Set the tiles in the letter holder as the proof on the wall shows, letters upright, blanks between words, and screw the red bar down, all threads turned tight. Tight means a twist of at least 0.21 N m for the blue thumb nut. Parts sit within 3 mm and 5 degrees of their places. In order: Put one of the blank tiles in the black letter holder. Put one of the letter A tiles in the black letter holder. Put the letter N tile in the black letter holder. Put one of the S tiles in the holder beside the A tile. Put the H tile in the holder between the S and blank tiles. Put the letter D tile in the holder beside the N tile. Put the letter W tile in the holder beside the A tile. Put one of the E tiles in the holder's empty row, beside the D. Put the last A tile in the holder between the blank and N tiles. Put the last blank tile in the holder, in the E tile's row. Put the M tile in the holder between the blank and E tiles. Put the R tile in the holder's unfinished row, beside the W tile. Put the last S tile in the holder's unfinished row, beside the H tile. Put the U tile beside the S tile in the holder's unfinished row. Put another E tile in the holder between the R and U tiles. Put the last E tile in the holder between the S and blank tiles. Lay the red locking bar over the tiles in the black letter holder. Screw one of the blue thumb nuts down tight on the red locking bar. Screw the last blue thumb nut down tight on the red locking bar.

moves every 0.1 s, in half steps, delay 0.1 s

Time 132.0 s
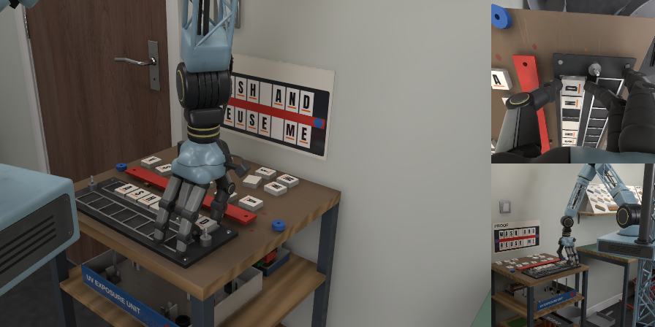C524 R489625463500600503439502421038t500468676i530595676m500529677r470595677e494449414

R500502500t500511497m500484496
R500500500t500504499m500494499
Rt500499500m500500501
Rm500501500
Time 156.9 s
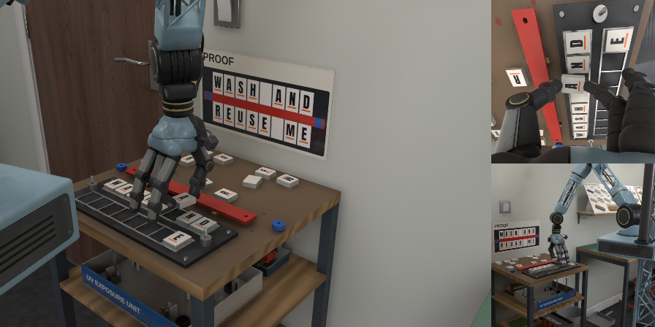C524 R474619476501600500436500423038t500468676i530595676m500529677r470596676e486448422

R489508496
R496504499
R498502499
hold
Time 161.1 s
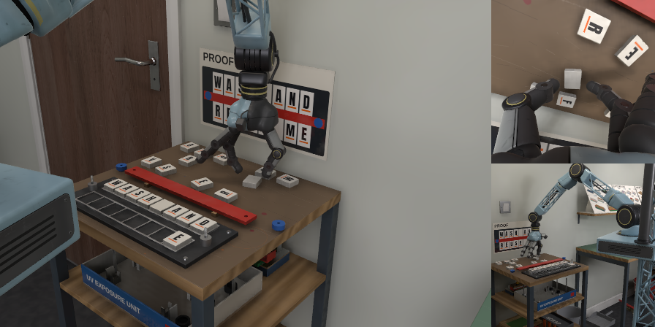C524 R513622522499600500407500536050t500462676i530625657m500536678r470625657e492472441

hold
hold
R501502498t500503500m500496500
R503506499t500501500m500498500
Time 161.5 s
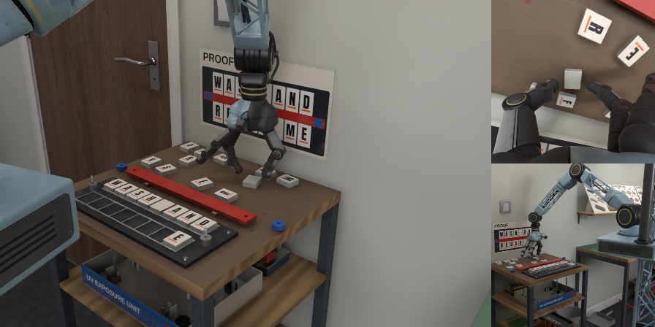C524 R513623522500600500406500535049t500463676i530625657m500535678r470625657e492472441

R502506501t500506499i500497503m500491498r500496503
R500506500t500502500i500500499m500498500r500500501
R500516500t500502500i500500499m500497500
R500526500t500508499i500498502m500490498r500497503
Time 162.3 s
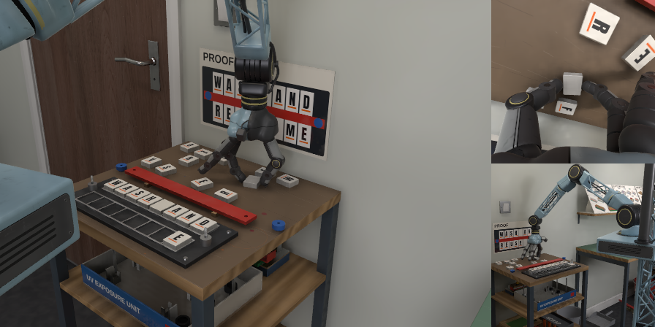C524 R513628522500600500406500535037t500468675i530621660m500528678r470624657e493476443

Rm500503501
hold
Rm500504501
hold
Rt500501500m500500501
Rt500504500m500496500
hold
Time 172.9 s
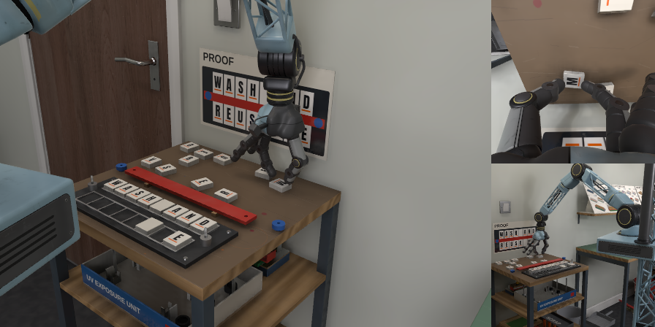C524 R529623517502600502427500569029t500473676i530624657m500525678r470625657e495473439

R502500501496500505500
hold
hold
R500502500500504500500t500498500m500502500
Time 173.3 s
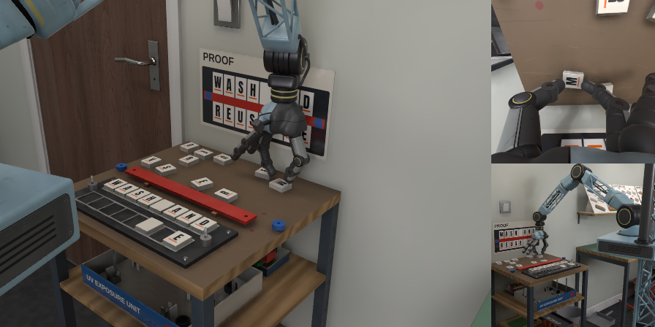C524 R530623518500600500427500569029t500473676i530624657m500525678r470625657e496474439

R502504501500506500500t500494500m500506500
R504506501500508500500t500491500m500508500
R502508501500508500500m500507500
R502518501
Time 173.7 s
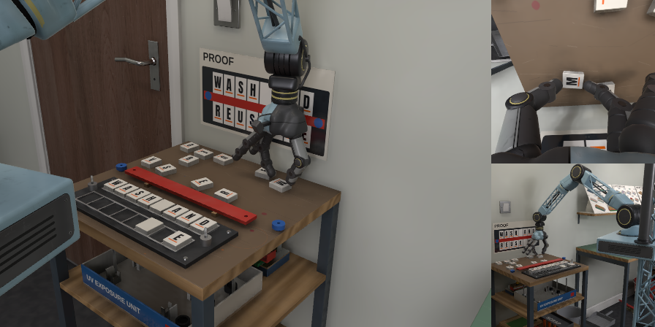C524 R530624518499600500431500572044t500465676i530624657m500532678r470625657e496475440

R500526500
R500524500
R500512500
hold
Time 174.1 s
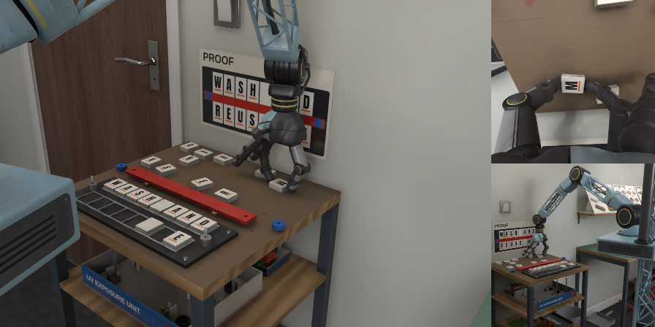C524 R530628518500600500431500573047t500464676i530624657m500534678r470625657e497478441

R501502498
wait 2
R500504500t500503500m500496500
Rt500505500m500495500
hold
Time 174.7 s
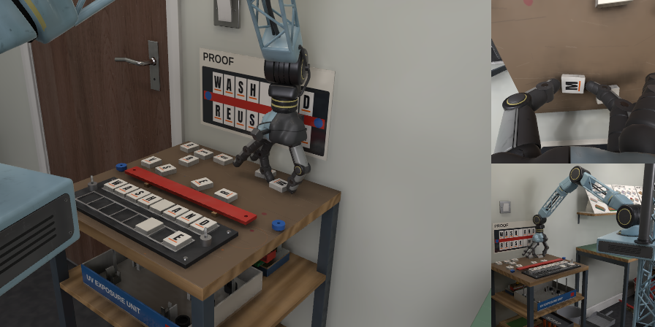C524 R530628518499600500431499573046t500465676i530624657m500534678r470625657e497478441

R501502498t500504500m500495500
Ri500499501m500495499r500499501
R501498498t500507498i500494505m500486496r500494505
R501484498t500512496i500493506m500478493r500493506
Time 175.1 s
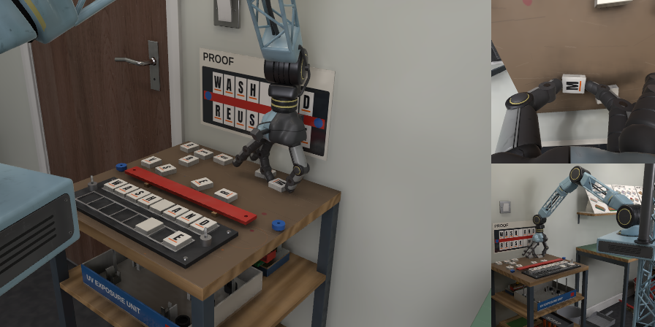C524 R530628518499600500431500573040t500468676i530623659m500531678r470623658e497478441

R499468497t500514496i500492506r500492506
R494462493501494498500t500515496i500492506m500479494r500492506
R486468486500486500500i500492506r500492506
R468478468500470500500i500492505r500492505
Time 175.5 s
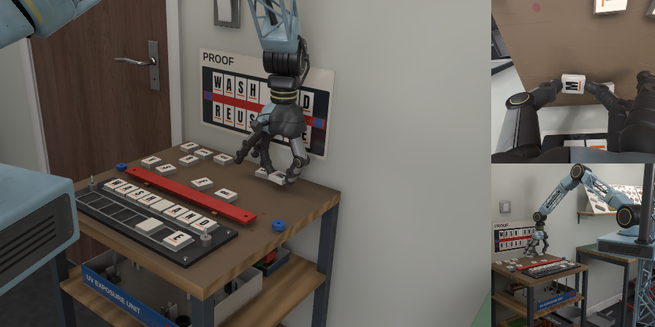C524 R529622516500600500428500569038t500469675i530613666m500530677r470613666e496472438

R448480447500452500500i500492505r500492505
R427484425498438499500i500492505r500492505
R415486412497432501500i500492505r500492505
R410490403497428501500i500492504r500492504
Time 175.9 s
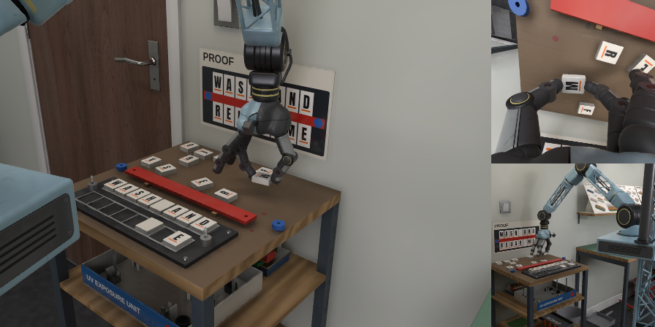C524 R514618502501600500406501533038t500469675i530603673m500530678r470603672e493460429

R406492402499426502500r500493503
R404496401499426502500i500496502r500495502
R406500402497428501500i500496501r500497502
R406502402497428503500
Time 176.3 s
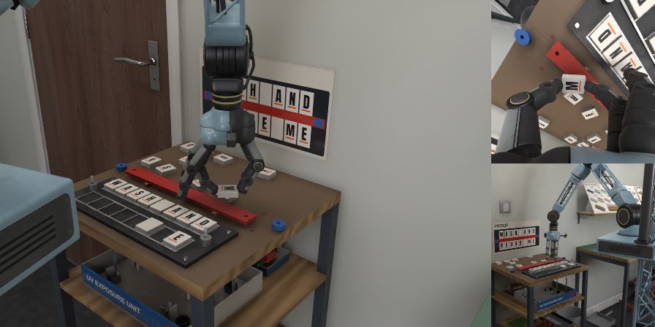C524 R494617481501600501402501479038t500469675i530596676m500530678r470596676e489449420

R408506403497428503500
R412508409497430501500
R419510418497436501500
R435510435499448502500
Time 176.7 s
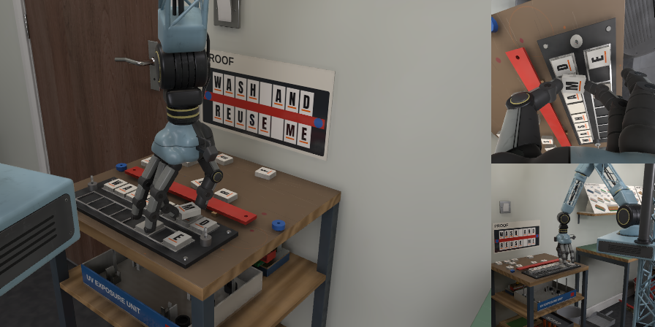C524 R475618462501600500425501433038t500469675i530594676m500530678r470595677e482442417

R457510452499464502500
R476508475497482501500
R490506492497494501500
R499504497
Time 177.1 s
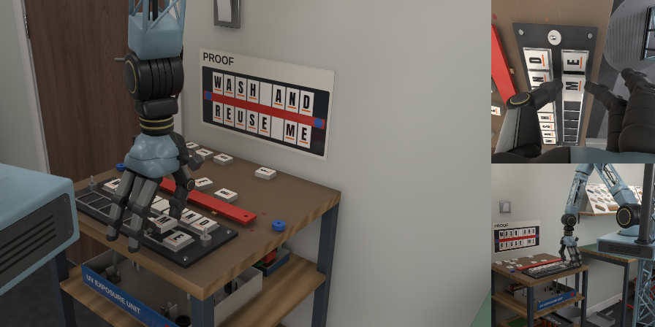C524 R469620456500600500438500421038t500469675i530594676m500530678r470595677e479441419

hold
hold
hold
R500508500
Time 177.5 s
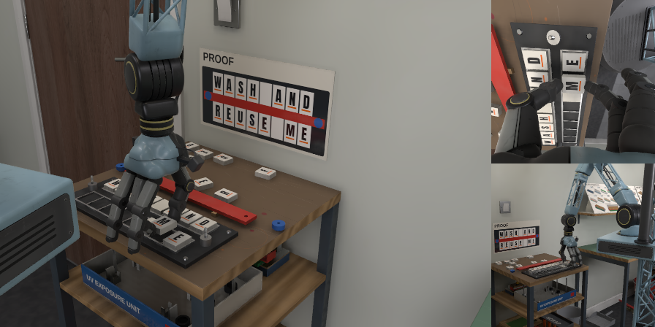C524 R469620455500600500438500421038t500469675i530594676m500530678r470595677e479441419

R499514502
R499520502500502500500
R500520500
R500514500
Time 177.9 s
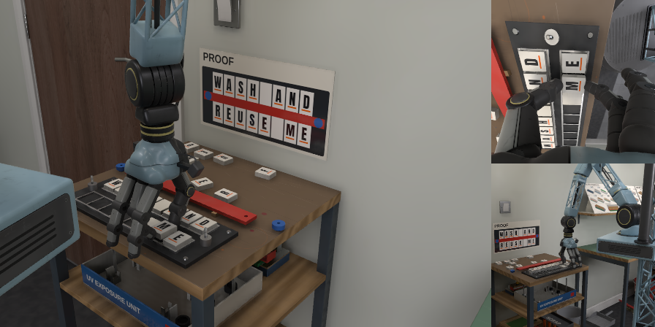C524 R469624456500600500437500422038t500469675i530594676m500530678r470595677e478444423

R500508500
hold
R500502500
hold
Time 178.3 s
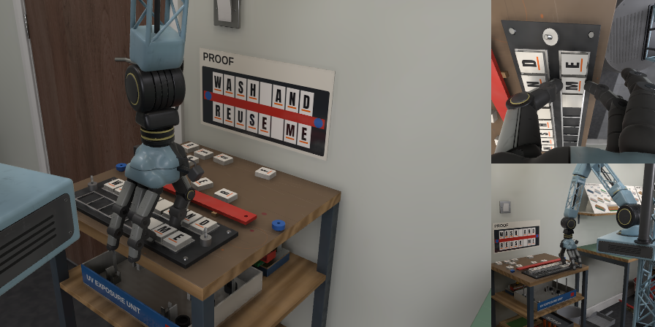C524 R469625456500600499437499422038t500469676i530594676m500530677r470595677e478444424

hold
Rt500507498m500489498
R500500500t500499500m500499500
Rm500501500
hold
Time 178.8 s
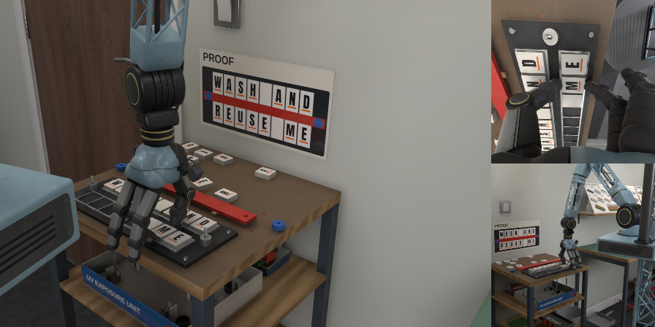C524 R469625456500600499437499422041t500467676i530594676m500531678r470595677e478444424

Rt500499500m500501500
R500496500i500502499r500502499
R500482500t500495500i500504498m500504500r500504498
R502470501
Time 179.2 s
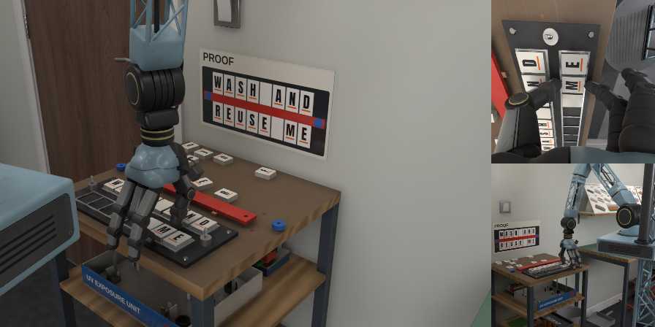C524 R469624456500600500437500422044t500465676i530596675m500533678r470597676e478443423

R504466506500508500500i500511495m500502500r500512493
R510470517500520500500i500518490m500501500r500516490
R525478540502540501500r500516490
R539484563502562501500i500516489r500514490
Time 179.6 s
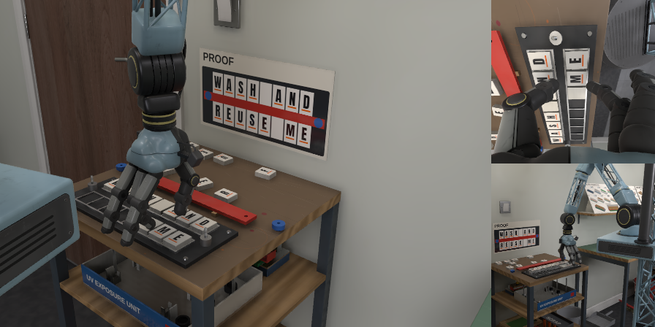C524 R472617460500600500426500433050t500462676i530612667m500535678r470612667e480440417

R550492585500582500500r500511491
R556498596500592500500i500508494r500508494
R559502601501596498500i500504496r500505496
R561506600501598498500
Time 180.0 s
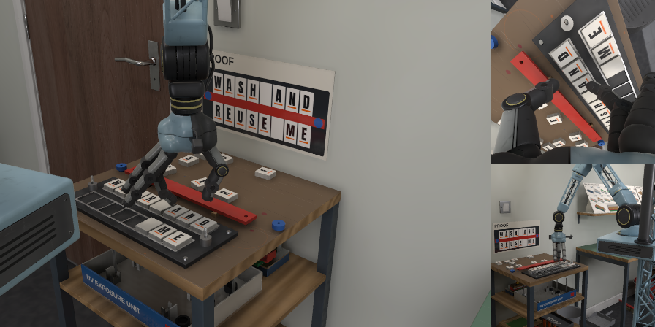C524 R483616479500600499400500492050t500462676i530624658m500536678r470624657e482446423

R557512598503594499500i500501499
R554516591503586499500i500505496
R544518574501566498500i500505496
R532518554501546498500i500502498
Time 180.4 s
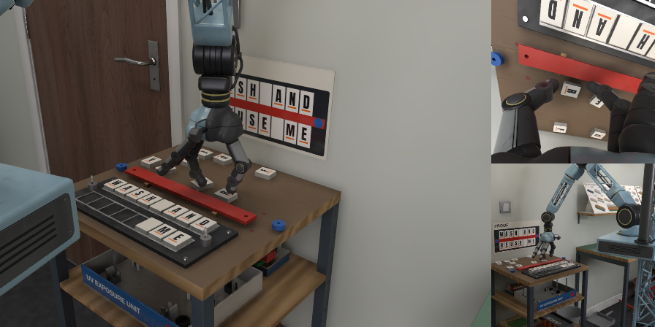C524 R495620498499600499415500552050t500462676i530625657m500536678r470625657e481454434

R520516532503524499500
R508512512503508499500i500501499
R502506501
R500502500i500503497
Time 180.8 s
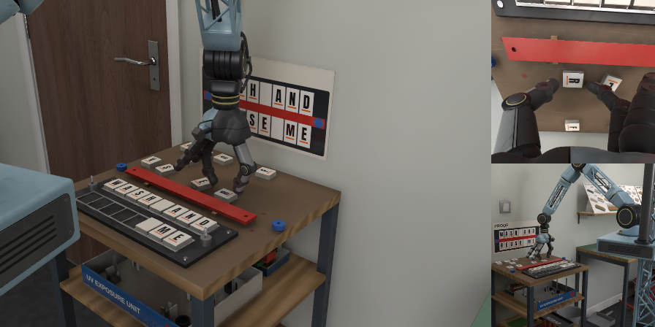C524 R497622502499600500422500562050t500462676i530623659m500536678r470625657e481458437

hold
hold
hold
R500504500t500502500i500502498m500499500
R502510501m500497500r500499501
